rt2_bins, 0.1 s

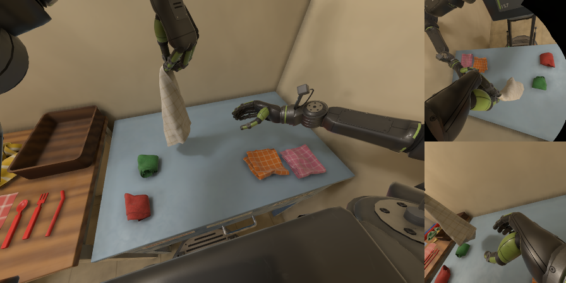R 438 -216 1010, -3 92 -39, 100 2 -4, 57, tips 15 11 124, 21 83 125, 4 83 125, -12 83 122, -27 86 109. L 480 -14 1206, 36 31 -88, 68 56 48, 0, tips 11 -46 123, 22 -48 125, 3 -51 127, -13 -47 122, -27 -49 109. Base. Head -15 52. Camera 95 -23 1377, 59 -16 -79, -26 -97 0

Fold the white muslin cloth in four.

0 129 129 128 132 128 128 103 128 128 128 128 128 128 128 128 128 128 128 128 128 128 128 127 127 128 128 128 116 255 128 128 128 128 128 128 128 128 128 128 128 128 128 128 128 128 128 128 128 128
